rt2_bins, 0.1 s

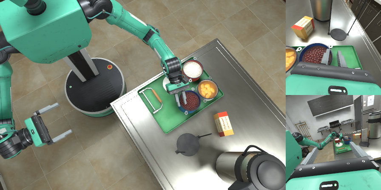R 504 -114 343, -1 100 -7, 100 1 -8, 110. L 655 399 108, 81 -13 -57, -16 -99 0, 26. Base. Camera 770 101 1085, -25 14 -96, 49 87 0

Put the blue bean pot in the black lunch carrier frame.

0 128 128 128 128 128 128 0 128 128 121 128 128 128 196 128 128 128
